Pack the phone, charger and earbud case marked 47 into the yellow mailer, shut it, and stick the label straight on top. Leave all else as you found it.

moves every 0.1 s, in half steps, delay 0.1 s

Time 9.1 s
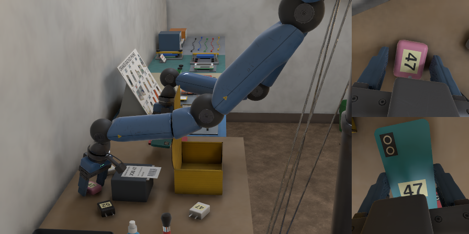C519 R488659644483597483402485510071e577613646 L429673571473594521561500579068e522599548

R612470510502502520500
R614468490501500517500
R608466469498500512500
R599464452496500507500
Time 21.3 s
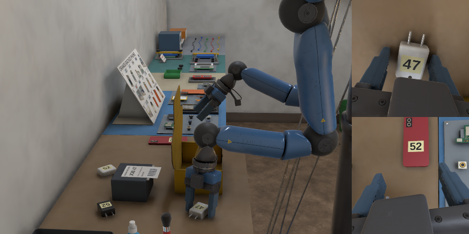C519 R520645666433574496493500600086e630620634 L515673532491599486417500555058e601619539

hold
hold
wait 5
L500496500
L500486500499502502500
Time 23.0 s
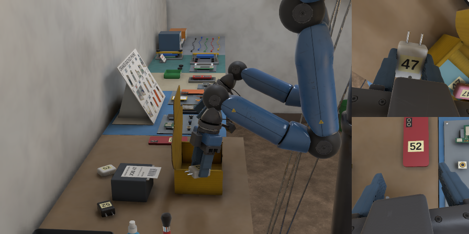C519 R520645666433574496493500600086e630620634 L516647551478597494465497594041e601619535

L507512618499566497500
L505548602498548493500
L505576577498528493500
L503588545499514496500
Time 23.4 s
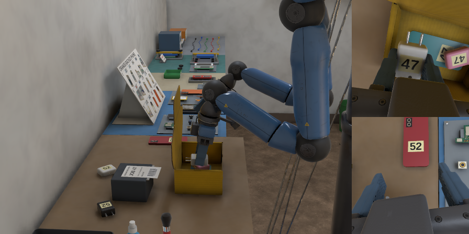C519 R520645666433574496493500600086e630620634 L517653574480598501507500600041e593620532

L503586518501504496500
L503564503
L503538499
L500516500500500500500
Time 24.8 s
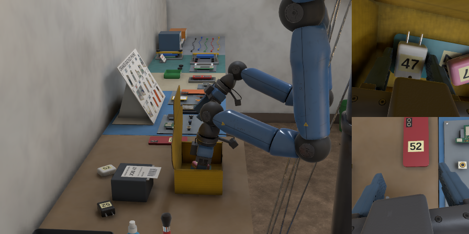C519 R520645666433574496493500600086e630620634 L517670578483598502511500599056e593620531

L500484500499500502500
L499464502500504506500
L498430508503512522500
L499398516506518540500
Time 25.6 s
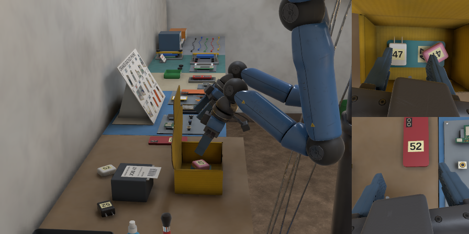C519 R521645666433574496493500600086e630620634 L519643585451586514527500596056e598618520

L508474519
hold
L500500500500502500500
hold
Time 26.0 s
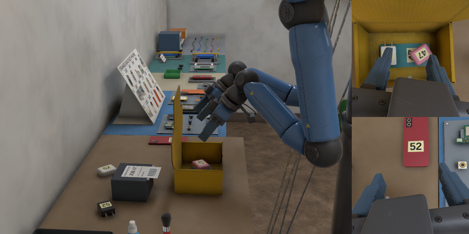C519 R520645666433574496493500600086e630620634 L522636589445582517530500595056e596618518

hold
hold
B492500506
L499500502 B478501516
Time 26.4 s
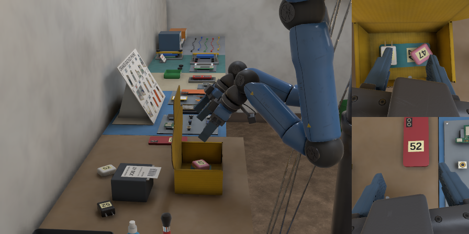C519 R521645666433574496493500600086e630620634 L522636589445582518531500595056e596617517

B463501526
B452501533
B445501538
B444501539
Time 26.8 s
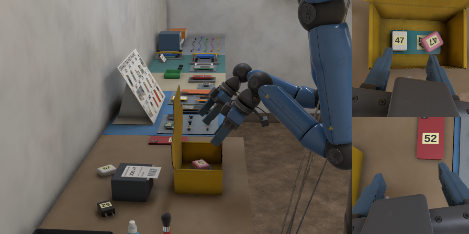C519 R527646655434575491486500599086e639620631 L534636578445582514524500597056e614618512

B449500537
B458500531
B471500522
B486500511
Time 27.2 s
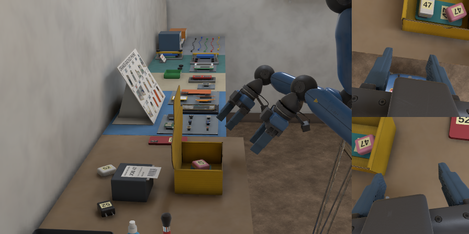C519 R544644637435574484475499597086e656620626 L560635561443582508513500599056e645617505

hold
hold
hold
hold
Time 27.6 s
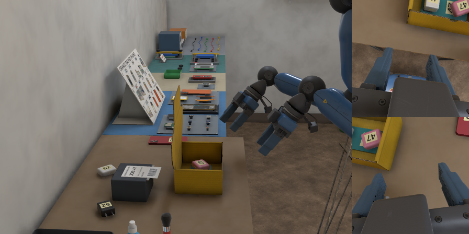C519 R545645635435574482473499596086e659620626 L563636560443582506511500599056e649617504

hold
R504496499500500500464 L503496499500500500494 B500500500
R487492500500498500500 L478496495499504502500
R465490499500496500500 L447498489499508502500
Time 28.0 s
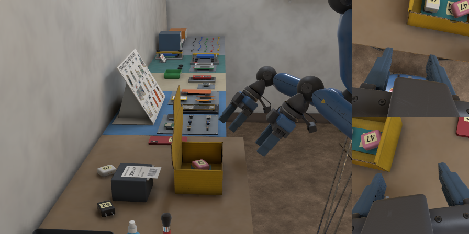C519 R545645635435574482473500596086e658620626 L562635559443582506511500599056e649618505

R439484500500490500500 L411496484501516503500
R427476500500486500500 L385492478503522505500
R423470499500484500500 L376488473502528507500
R423468497498486499500 L376488473501532509500
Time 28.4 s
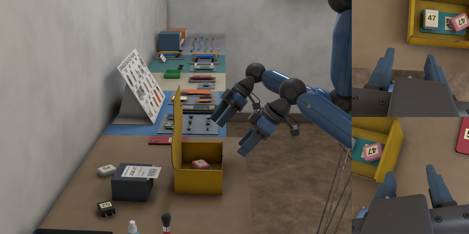C519 R534641635437574478466499594050e645621629 L544634556442581514523499597050e644620516

R423468497500492500500 L378488474501532509500
R424470495500496500500 L378488476503532509500
R427474492 L378490482504530508500
R435478488 L385492493503526505500
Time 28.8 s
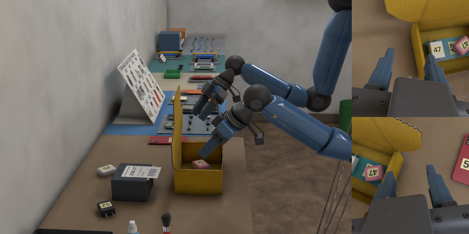C519 R516634634439574473460500591050e625620634 L517632550443576530546500589050e622621524

R454486479 L415494515501518504500
R479492474499504502500 L456498532501508503500
R514494475499516502500 L505498531501490503500
R543496476500530500500 L542496520499472502500
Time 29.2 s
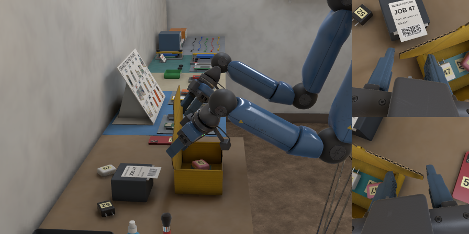C519 R505632629439574473461500592050e615617634 L498631552446574539558500582050e604618524

R551498470500538500500 L557498520500462500500
R544498460499538502500 L554498530502460501500
R534498454499538502500 L543498537502462501500
R523500455497538501500 L533500540500464500500
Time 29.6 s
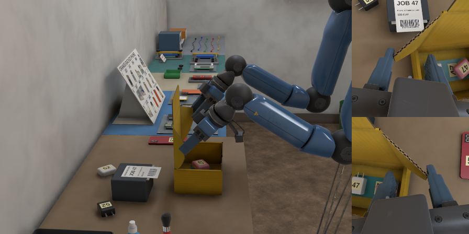C519 R515631623434574491486500599051e627620630 L508631556437574523534500594051e615620526

R514500462498530499500 L522502536500470500500
R508500473500520500500 L514500528502478501500
R504500487500510500500 L508500515
L503500505500498500500
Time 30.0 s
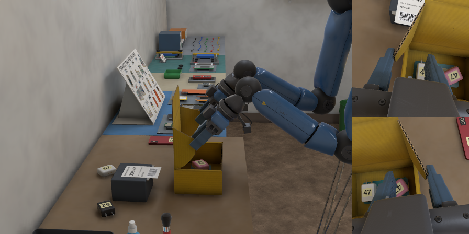C519 R518631615433574507510500600051e629620627 L513631564433574508512500599051e618621528

R501498498
hold
R501498498500500500460 L502500501500500500460
R503500499500500500460 L504500501500500500460
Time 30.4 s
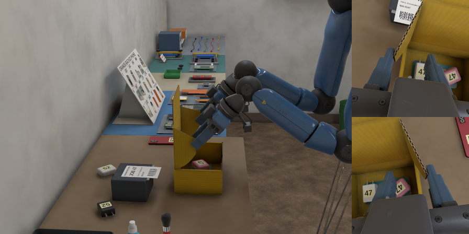C519 R519631615433574507511500599051e629620627 L513631564433574507510500599050e618620528

R506500500500500500460 L506500500500500500460
L504500499500500500460
R503498499500500500460 L502500501501502498471
R500500500500500500469
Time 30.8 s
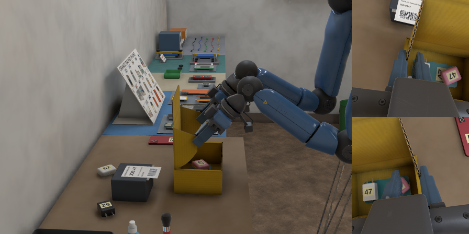C519 R520631615433574507511500599024e630621627 L514631564433574507511500599011e619621528

R498500499 L498500499500500500500
hold
R501500498499498502500 L500500500
R504504499501498504500 L504504499501500504500
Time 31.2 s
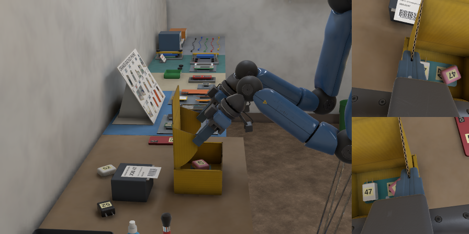C519 R519631615433574507511500599002e630621627 L514631564433574507511500599002e619621528

R511510499501500511500 L511508499501500511500
R518518497501500517500 L520518498501500517500
R525524495503500522500 L524524497503500522500
R527530496503500524500 L527530496503500524500
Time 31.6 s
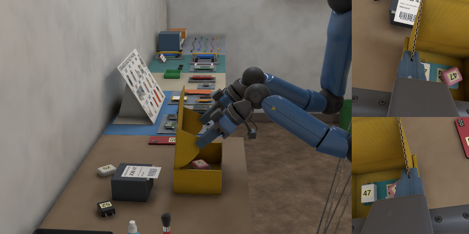C519 R522633615425565508511500599002e637621629 L517633564425566508511500599002e626621525

R524532497502500521500 L524532497502498521500
R521536498502500521500 L522536497502500521500
R520540498503500522500 L520540498502500521500
R517542499503500522500 L516542497502500521500
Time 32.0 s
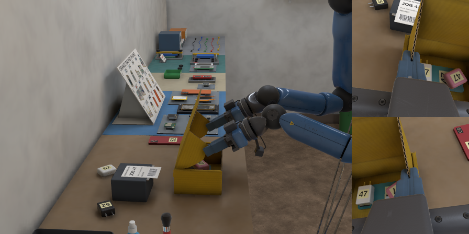C519 R527639614413548510511500599002e652621633 L522639563413548509511500599002e639621517

R513542500502500520500 L513540498502500521500
R509536499501500515500 L509534499501500515500
R504528499499500508500 L504526499501500509500
L500516500
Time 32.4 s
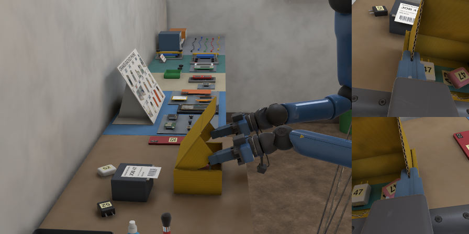C519 R530646614406532510511500599002e659620636 L525646563406533510511500599002e645620512

R500512500
R498508499499500496500
hold
hold
L498502499500500500500
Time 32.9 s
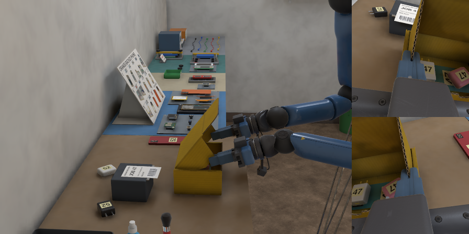C519 R530646614405531510511500599002e659619637 L525646563406531511511500599002e646619512

hold
L497500501
hold
L497500501500500500540
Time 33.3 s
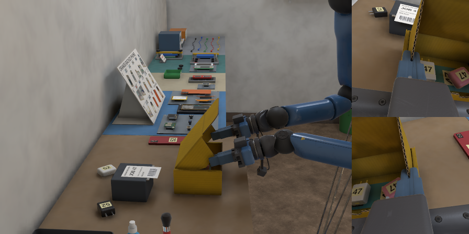C519 R530646613406531510511500599002e659619637 L525646563405531511511500599002e646619512

L497500501500500500540
L497500501500500500540
L497500501500500500540
L498500499500500500540
L498502499500500500536
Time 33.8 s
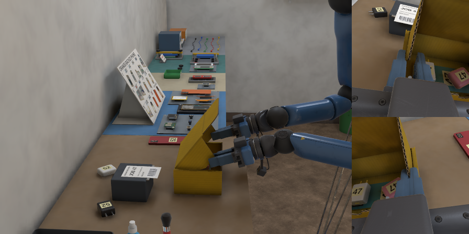C519 R530646613406531510511500599002e659619637 L525646563405531510511500599025e646619512

hold
hold
hold
hold
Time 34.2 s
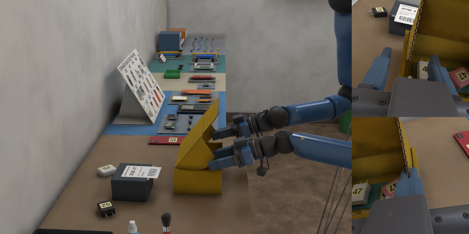C519 R530646614406531510511500599002e659619637 L525647563405531510511500599061e646619512

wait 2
L500500500499500497500
L511498499497502495500
L525494500495506494500
L542470513491516495500
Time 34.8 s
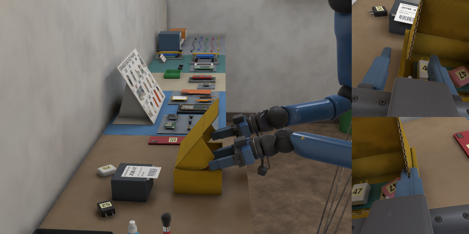C519 R530646614406531510511500599002e659619637 L526646563406532511512501599061e646619511

L553438532488526498500
L552412548482534505500
L544398558475540511500
L534396559466542508500
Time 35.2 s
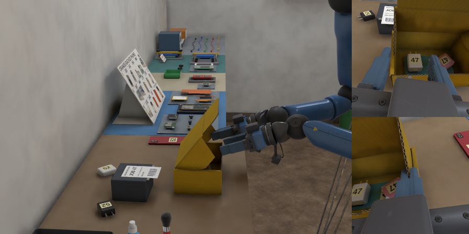C519 R530646613406531510511500599002e659619637 L536634569409535524529510595061e652617505

L525396560455542504500
L510408562446540498500
L492424558438534489500
L472444554436530484500
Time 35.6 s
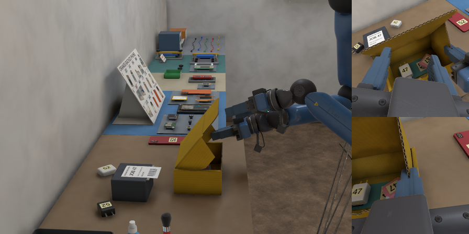C519 R530646613406531510511500599002e659619637 L543612582419543539556539573061e643620510

L459460550436526482500
L448474546437526480500
L440480544438526478500
L436492543441526481500
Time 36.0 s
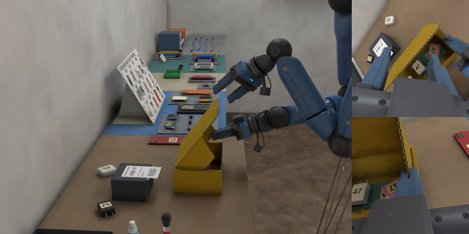C519 R530646614406531510511500599002e659619637 L535602594434570527574557535061e613618539

L438506543449526484500
L463528530461522490500
L496548511476516497500
L524554497488510498500
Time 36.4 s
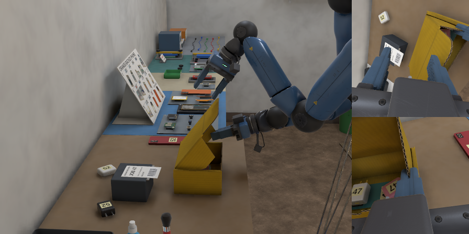C519 R530647614406531510511500599002e660619637 L523604602447584508584554497061e596608556

L538548493497502497500
L538548493500500494500
L531554495498500493500
L522548497498500493500
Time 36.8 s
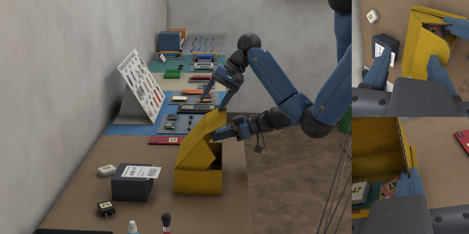C519 R530647613406532510510500599002e660619637 L529615602449586506585551491059e602612552

L516538497
L509524497
hold
L504504499501500498500
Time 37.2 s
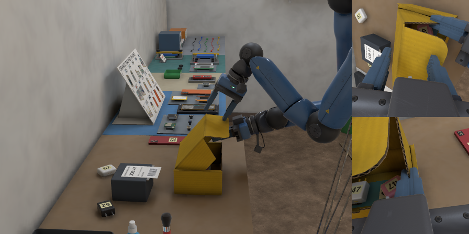C519 R530648613406533510510500599002e660619637 L532622602451587505587549490060e606614549

hold
R497496501500500500510
hold
hold
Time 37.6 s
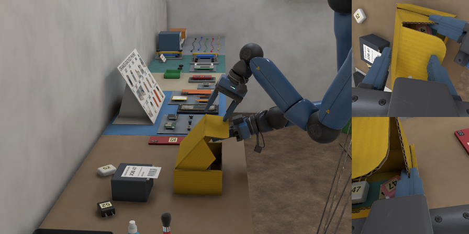C519 R530648613406533510510500599002e660619637 L532623602452587505587549490060e606614549

hold
R500500500
hold
hold
R511496499
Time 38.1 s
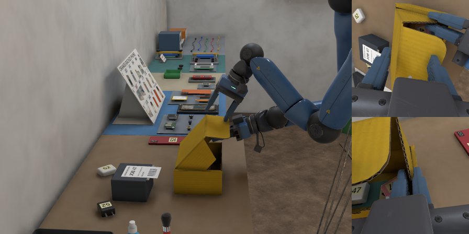C519 R530647613406533510510500599012e659619637 L532623602452588505587548490061e606614549

R530490499
R552482502502500494500
R568472509501500490500
R538478531500500485500
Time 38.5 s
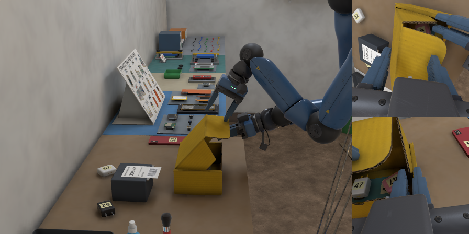C519 R537645613407534510510499599012e664618640 L532623602452588505587548490061e606614549

R486492552502498482500
R456500553500490481500
R452504539496482480500
R455504530495476482500
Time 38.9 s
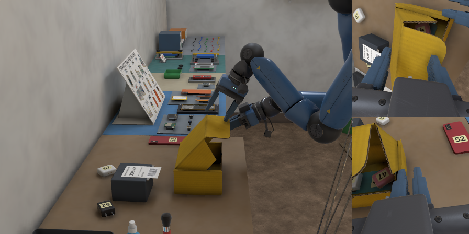C519 R538642623412546507507498600012e667618635 L533622601452588505587548490061e606614549

R456504526493470481500
R453504523493466481500
R440504519492454481500
R424502514492438481500
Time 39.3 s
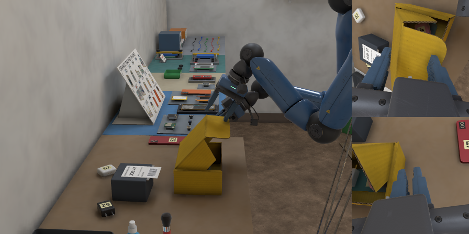C519 R527643629420558486486503599012e653621629 L532623601452588505587548490061e606614549

R418496501494430486500
R419496485497426491500
R427500466501428496500
R433506453506430502500
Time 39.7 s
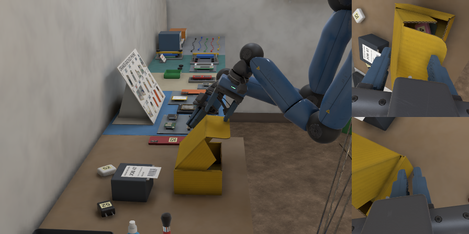C519 R510643629444565448440512579012e618618637 L532623602452588505587548490061e606614549

R446522445508434507500
R458540440512440510500
R472552443512448508500 L498504499500500500500
R485556449511458506500 L498512499499500497500
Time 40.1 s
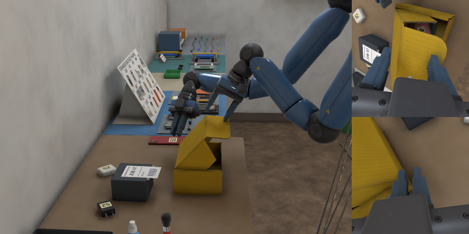C519 R497648618473566430408505540012e591605641 L532623602452588505587548490061e606614549

R496554459509468505500 L498522499499500496500
R507534477508480502500 L496534499500500494500
R513516492504492499500 L494544500499500489500
L491546501498500487500
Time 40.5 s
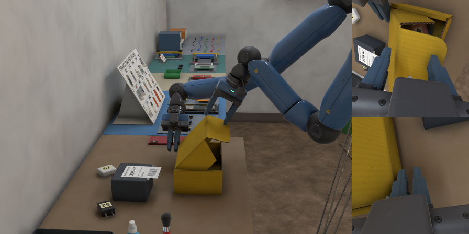C519 R496658609489570430401499515011e578595639 L532627602456589505589545490061e606614548

R509506499 L489544503497500489500
L485542501499500491500
L485540501500500494500
L487532500
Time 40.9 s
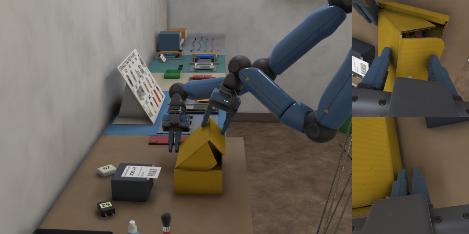C519 R496658609490571430401499514011e579595639 L530637602464593504593536490061e603613549

L491522501500500500497
L496510501500500500500
L498504499500500500509
hold
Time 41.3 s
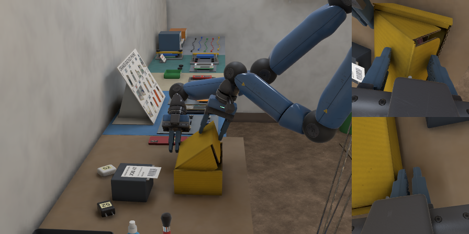C519 R497658609490571430401499514011e579595639 L528641602466594504593535490059e603613548

R504504499500500500500
hold
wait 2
L496504499
L494508498
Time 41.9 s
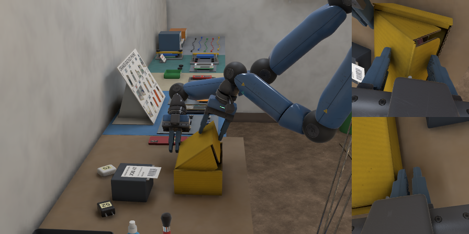C519 R497658609490571430401499513011e579596639 L528641602466594504593534490061e603613548

L495516496
L497524495
L504526495
L508526496
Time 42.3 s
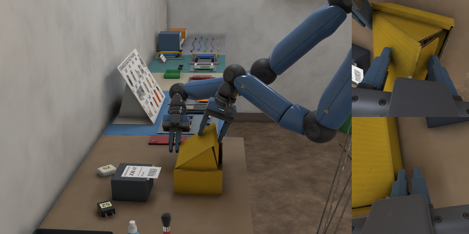C519 R497658609490571430401499513011e579596639 L527644602465594504593535490061e603614548

L509520497
L508514496
L505510497
hold
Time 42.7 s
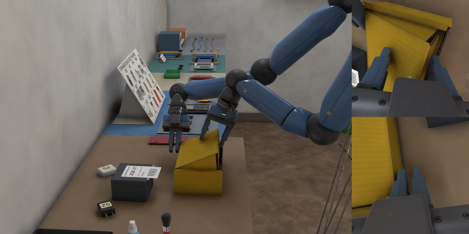C519 R497658609490571430401499513011e579596639 L529647601465594504593535490062e605615546

hold
hold
R498492499500502500489 L505488497499498497504
R495478496 L509470492
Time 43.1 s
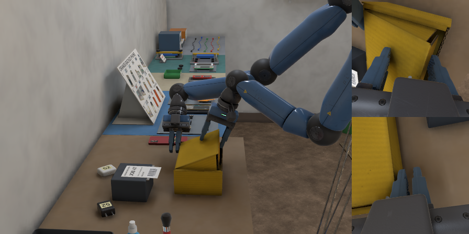C519 R497658609490571430401499514012e579596639 L529647601465594504593535490062e605615546

R505448485 L508442473503502503500
R524424472 L502422448505506510500
R548420463 L482426423511512525500
R570428457 L464442409518518537500
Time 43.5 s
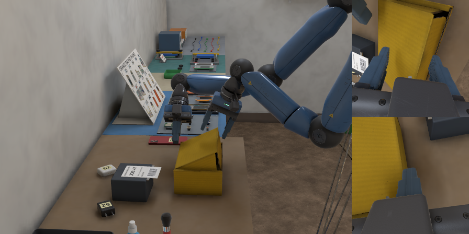C519 R499646605489571430401499514000e584600637 L529634594460591508591541488066e606616544

R589448457 L445464403525524546500
R599466460 L429482406530528551500
R586484467 L425504418532528550500
R565498474 L431520428532526544500
